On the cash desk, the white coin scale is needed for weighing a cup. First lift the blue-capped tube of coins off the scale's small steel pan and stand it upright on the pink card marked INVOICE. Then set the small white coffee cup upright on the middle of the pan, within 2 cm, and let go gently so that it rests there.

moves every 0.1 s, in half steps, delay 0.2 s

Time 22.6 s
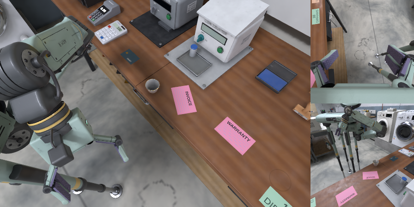C562 R464602262533581451415502447120e430601366

hold
R504502508500498500500
R510504522500492500496
R520508542500486502500
R528512560500480502495
R535516578500474502500e460524536
R539520590500472502495e458530536
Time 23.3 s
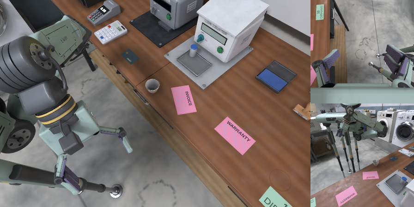C562 R468603268535581454419502441115e427603369

R543522596500470502500e454526534
R545520596500466502495e452518530
R543518594502466502500e458514524
R543520596502468502495
R543520596500470502500
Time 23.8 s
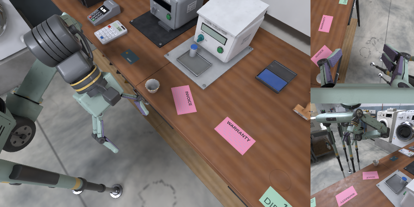C562 R479609293545582465439500421105e416609378

R543520596500468502495
R543518594502468502500e476508510
R543520596502468502495
R543520594502468502500
R543518594502468502495
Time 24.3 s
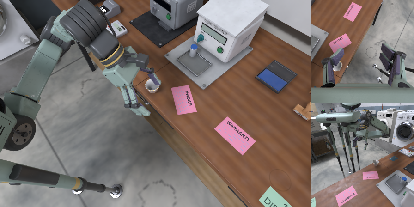C562 R491614319551583480465499406096e406613383

R543518594500468502500
R543520596500466500495e494502502
R541520594502468500500e500502500
R543518594502468502495e506498498
R543518594502468502500
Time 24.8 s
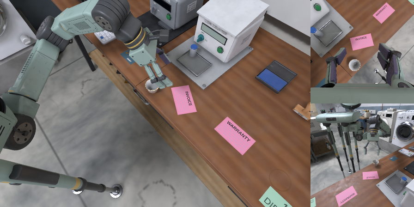C562 R503620346553584496495498400085e402614384

R543520592502468502496
R543520594500468500500
R543518594500468500495
R543522590502468502500
R545528588502468502496
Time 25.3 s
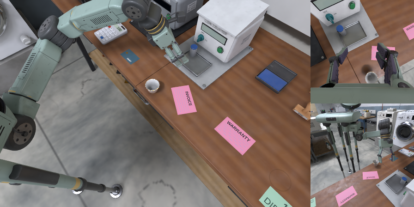C562 R515626372550586511525498403077e405613383

R543534576502472500500
R540540560502476500500e536518488
R532538538502480500500
R522530518502486500500
R512516506
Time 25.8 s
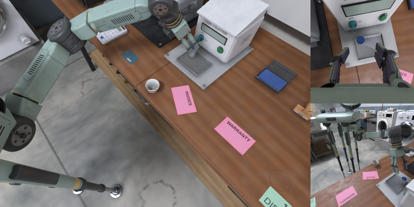C562 R526635393543587524549499413071e415614380

hold
R502502500500498500500
hold
R500500498500500500497
R504504500
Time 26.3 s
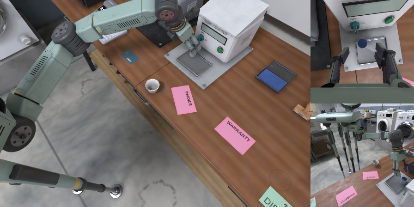C562 R529638395542587527554500416071e418615378

R508512504500500500492
R514526508
R518534510500500498494
R520538512
R520536512500500500460
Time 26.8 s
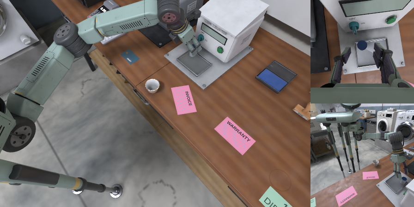C562 R530641395542587527554500416063e419617378

R516530510500500500460
R510522508
R506512504
hold
hold
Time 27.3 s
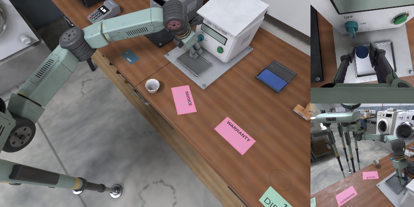C562 R535650398542587526554500416036e422621377

R500498500
R500486500
R500472496
R494460480500502500500
R488458460500504500500
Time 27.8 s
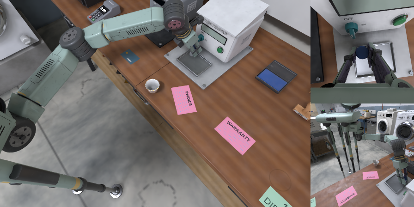C562 R535649398542587526554500416028e422621377

R483474434500508500500
R479492412500514502500
R475504402500516502500
R475504404500516500500
R475504402498516500500e492510506
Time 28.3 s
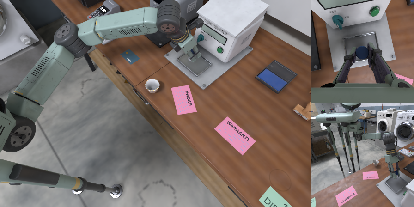C562 R531642382544586524547500412028e419617378

R475504398498516502500
R477504404498516502500
R477502406498514500500
R479504416498512500500
R483508432500508502500
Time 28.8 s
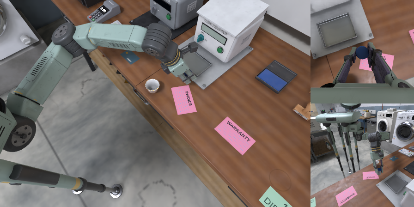C562 R524643358547587518535500406028e416618380

R488510454500504502500
R494512474
R498508488
hold
R500500500
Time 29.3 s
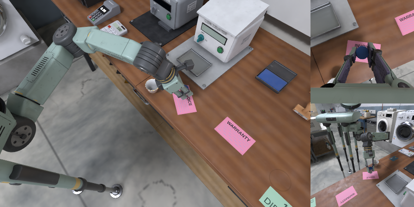C562 R520646341547587515529500404028e417618379

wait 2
R500508500
R500518500
R500524500
R500526500
R498522500
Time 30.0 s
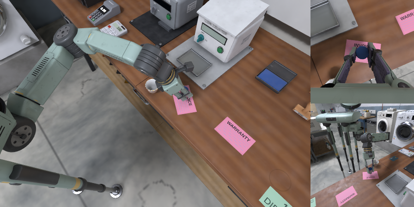C562 R520648341547587515529500404028e417619379

R498516500
R500508500
hold
hold
R500502500500502500516
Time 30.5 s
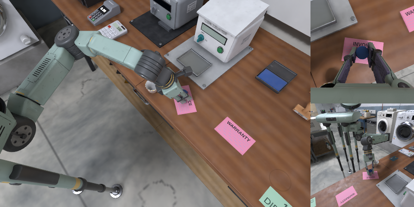C562 R520653341548587515529500404028e417621380

hold
hold
hold
hold
hold
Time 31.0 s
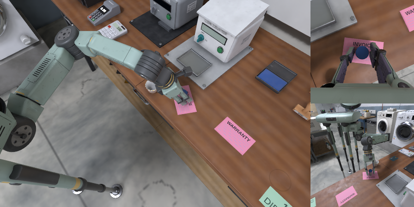C562 R520653341548587514528500404044e417621380

R498494498500500500503
R490482498
R482466494500500500510e492488502
R472450492e490482502
R460440494500498500513
R446436496
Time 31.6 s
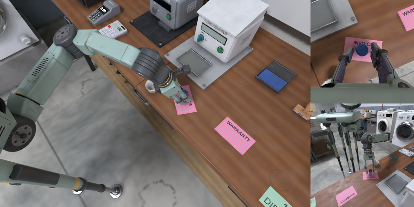C562 R518649341548587514528500404051e416620380

R430446505500496500514
R416470519500490502500
R410492529498486502513
R412504533498486502500e424514521
R422516533500486502511e432520517
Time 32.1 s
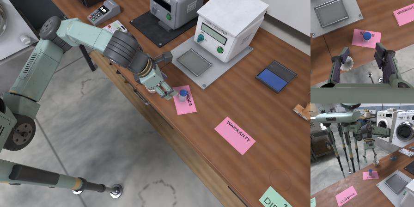C562 R501635342547587516532500405071e405613383

R446530532500488502500
R472534526500492502504
R494532516500494502500
R504522508500496502500
hold
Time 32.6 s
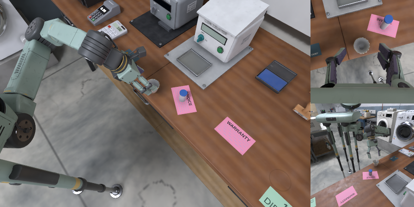C562 R484640350545587521542500409088e388618388

hold
hold
R506508502
R510516504500500500496
R516526504
